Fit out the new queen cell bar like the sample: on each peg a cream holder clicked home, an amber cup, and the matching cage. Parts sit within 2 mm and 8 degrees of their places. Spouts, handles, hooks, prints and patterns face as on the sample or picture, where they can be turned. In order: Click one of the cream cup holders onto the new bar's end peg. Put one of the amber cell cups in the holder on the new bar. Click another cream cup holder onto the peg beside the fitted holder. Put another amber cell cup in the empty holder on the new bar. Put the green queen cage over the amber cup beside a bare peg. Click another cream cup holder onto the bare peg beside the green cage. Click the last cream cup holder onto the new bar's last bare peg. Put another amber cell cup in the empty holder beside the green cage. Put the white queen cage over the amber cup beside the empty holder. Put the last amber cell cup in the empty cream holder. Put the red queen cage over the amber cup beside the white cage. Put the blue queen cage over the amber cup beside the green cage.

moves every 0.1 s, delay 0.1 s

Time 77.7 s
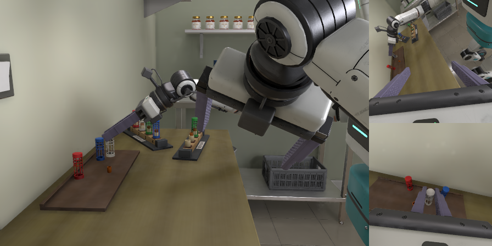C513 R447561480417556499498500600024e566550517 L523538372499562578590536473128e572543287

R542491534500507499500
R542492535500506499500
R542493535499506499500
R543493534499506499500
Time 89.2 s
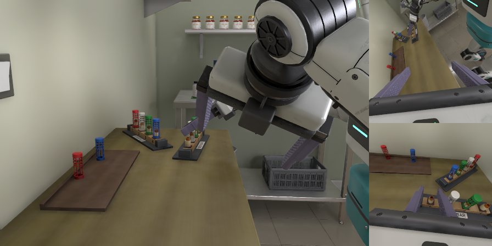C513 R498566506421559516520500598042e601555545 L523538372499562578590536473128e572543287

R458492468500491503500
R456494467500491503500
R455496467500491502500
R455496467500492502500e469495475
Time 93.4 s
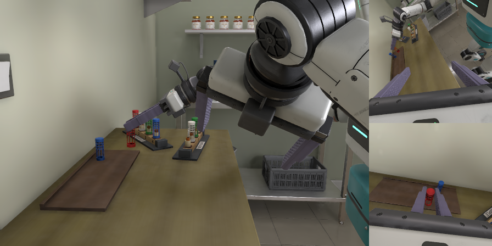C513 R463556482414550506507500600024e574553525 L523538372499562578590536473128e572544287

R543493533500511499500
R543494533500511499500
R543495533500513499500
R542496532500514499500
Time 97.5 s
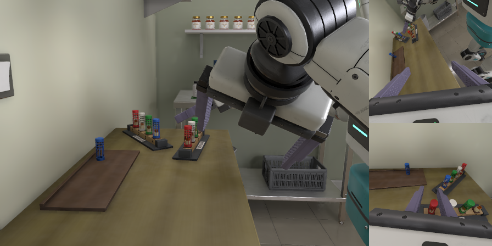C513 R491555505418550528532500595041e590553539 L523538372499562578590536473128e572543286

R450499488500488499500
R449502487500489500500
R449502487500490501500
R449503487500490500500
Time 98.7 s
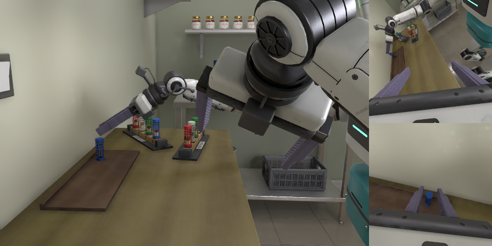C513 R434564491415553495494500600041e563549510 L523538372499562578590536473128e572543286

R494517501
R496515500
R498509500
hold
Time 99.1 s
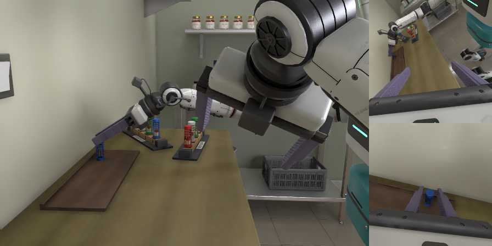C513 R432571491415553495495500600041e562551508 L523538372499562578590536473128e572543286

hold
R500501500500500500474
hold
hold
hold
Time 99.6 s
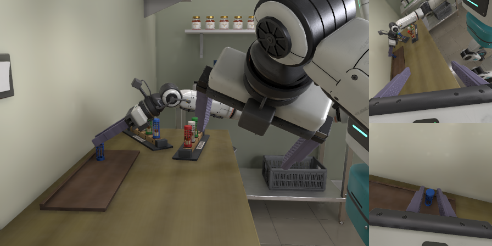C513 R432571491415552495495500600025e561552507 L523538372499562578590536473128e572543286

hold
hold
R500498500
R501490501
R503480502
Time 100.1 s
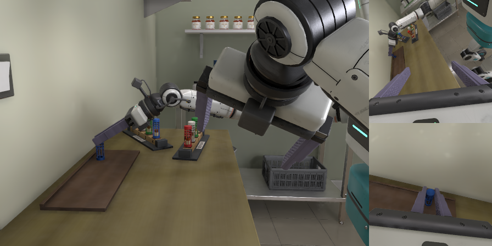C513 R432570491415553495495500600024e561551508 L523538372499562578590536473128e572543286

R512471509
R521467518500501500500
R528473525500506500500
R533480528500512499500
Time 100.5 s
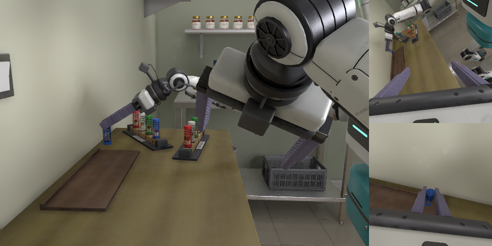C513 R440557498415552499499500600024e566548516 L523538372499562578590536473128e572543286

R537486531500514499500
R539488534500512500500
R541489535500511500500
R541489535500511499500
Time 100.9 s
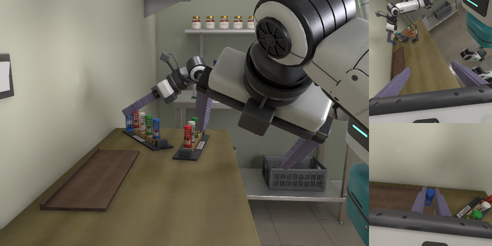C513 R457551513416552515517500598024e576548529 L523538372499562578590536473128e572543286

R541489535500511499500
R541489536500511499500
R541488536500511500500
R541488535499511500500
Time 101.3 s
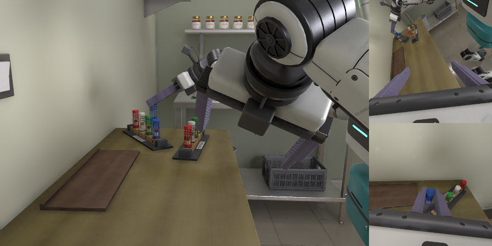C513 R473546526419552527531500595024e585548536 L523538372499562578590536473128e572543286

R542489535499511499500
R542489535500511499500
R541490535500513499500
R540493534500514499500e524491511
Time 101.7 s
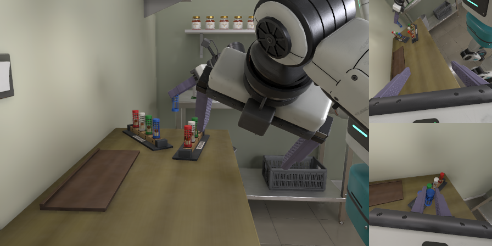C513 R491541541424552539546500589024e597546544 L523538372499562578590536473128e572543286

R537500532500513500500
R534509529500510500500
R527523523500506500500
R519534516
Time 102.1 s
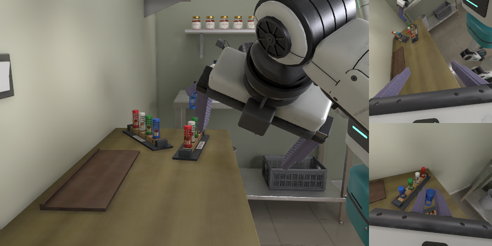C513 R508545556432552552561500579024e613545550 L523538372499562578590536473128e571544287

R510533508500500499500
R504524503
R500512500
R500504500
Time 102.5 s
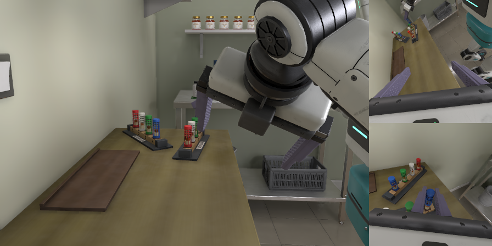C513 R511555558433553552561500579024e620547551 L523538372499562578590536473128e571544287

hold
hold
R499504500
R499507501
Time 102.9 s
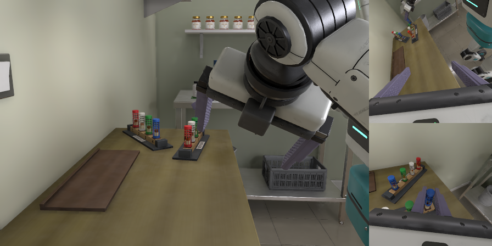C513 R511556558433553552561500579024e621547551 L523538372499562578590536473128e571544287

R500509501
R500509500
R500509500
R500509500
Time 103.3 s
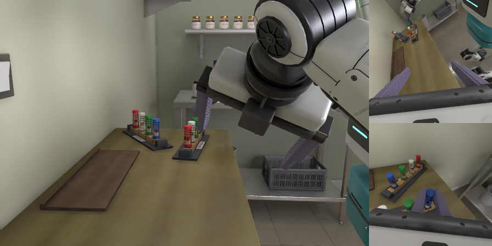C513 R511560558433553552561500579024e622547551 L523538372499562578590536473128e571544287

R500509500
R500510500
R500513500
R500516500499500499500
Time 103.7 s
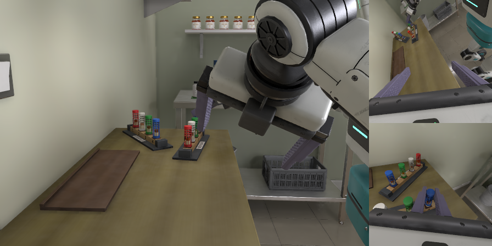C513 R511563558432552552561500579024e623548551 L523538371499562578590536473128e571544287

R500516500498500497500
R500515500498500496500
R501513499
hold
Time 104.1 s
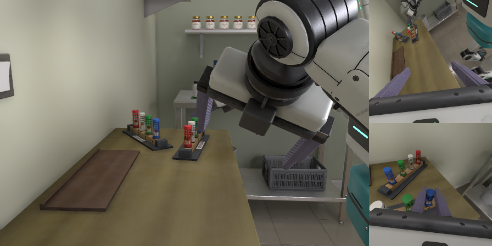C513 R511566558433553552561500579024e623549551 L523538371499562578589536473128e571544287

hold
R500507500499500498500
R500502500500500500512
R500501500
R500501500
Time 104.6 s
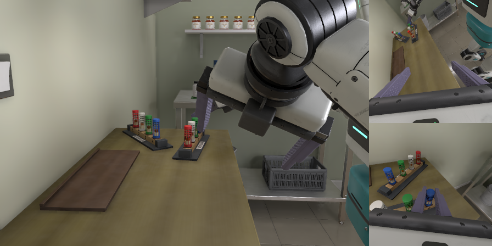C513 R511566558432552552561500579024e623549551 L523538372499562578590536473128e571544287

hold
hold
hold
R501498499
R504493497
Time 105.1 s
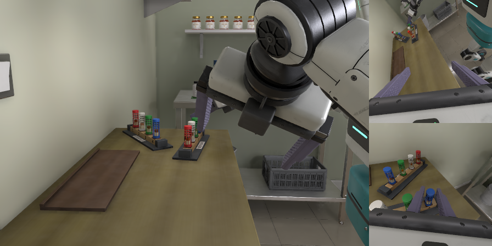C513 R511566558433552552561500579036e623549551 L523538372499562578590536473128e571544287

R508486494500500500540
R515479489500500500540
R521476483500500500540
R528477479500500500532
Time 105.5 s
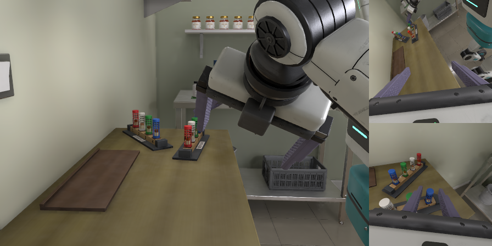C513 R517558553432552552561500579070e625546551 L523538372499562578590536473128e571544287

R532480476
R532483476
R529487478
R521490483
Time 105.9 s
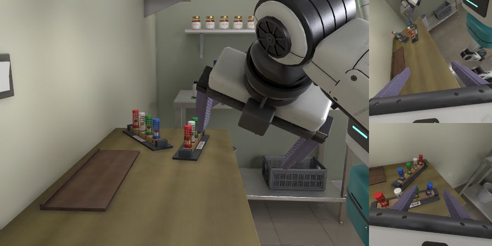C513 R531550543432552552561500579081e630543552 L523538372499562578590536473128e571544287

R514493488
R507497494
hold
hold
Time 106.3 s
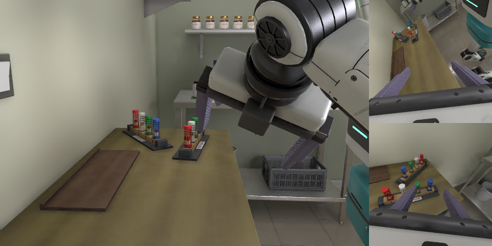C513 R534548540432552552561500579081e630542552 L523538372499562578590536473128e571544287

hold
R500500500
hold
hold
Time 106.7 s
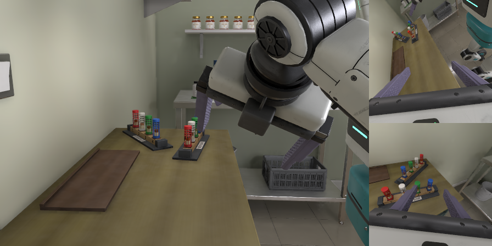C513 R534548540433552552561500579081e630542552 L523538372499562578590536473128e571544287

hold
hold
hold
hold
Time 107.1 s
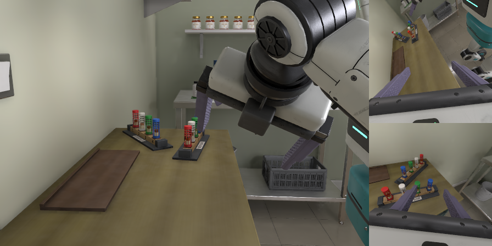C513 R534548540433552552561500579081e630542552 L523538372499562578590536473128e571544287

done
